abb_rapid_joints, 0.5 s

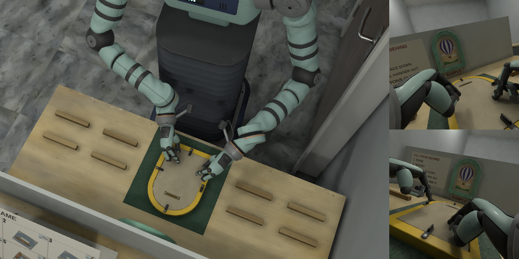R joints 31 22 -61 96 135 55 -86, 476 32 25, 40 54 -74, 91 -14 39, 0, tips 18 37 68, 15 45 106, 5 37 62. L joints 14 25 -21 100 48 -36 31, 510 111 53, 27 -60 -75, -92 7 -38, 0, tips 18 -37 67, 14 -42 105, 5 -37 63. Torso joints 282. Base. Camera 992 183 1577, -37 -8 -92, -28 96 3
T_ROB_R: MoveAbsJ [30.8,22.1,-61.2,95.9,134.7,55.4,-86.2], vmax, fine, tool0;
T_ROB_R: g_MoveTo 0.0;
T_ROB_R: Set_thumb [18.1,36.8,67.7];
T_ROB_R: Set_index [15.1,45.0,106.1];
T_ROB_R: Set_middle [5.4,36.9,62.1];
T_ROB_L: MoveAbsJ [14.0,25.0,-20.9,99.8,48.3,-35.6,31.3], vmax, fine, tool0;
T_ROB_L: g_MoveTo 0.0;
T_ROB_L: Set_thumb [18.0,-36.9,67.4];
T_ROB_L: Set_index [14.4,-41.6,105.1];
T_ROB_L: Set_middle [5.0,-36.6,62.8];
Set_torso [282.4];
Set_base [0.0,0.0,0.0];

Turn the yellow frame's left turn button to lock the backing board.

T_ROB_R: MoveAbsJ [30.8,21.8,-61.6,94.7,135.4,55.2,-86.1], vmax, fine, tool0;
T_ROB_R: Set_thumb [18.1,36.9,67.7];
T_ROB_R: Set_index [19.7,21.4,94.7];
T_ROB_R: Set_middle [5.4,36.9,62.0];
T_ROB_L: MoveAbsJ [21.8,31.1,-23.5,88.8,60.8,-29.0,22.8], vmax, fine, tool0;
T_ROB_L: Set_thumb [18.0,-37.0,67.3];
T_ROB_L: Set_index [14.6,-40.2,105.0];
T_ROB_L: Set_middle [5.0,-36.4,62.9];
Set_base [0.1,0.2,0.0];
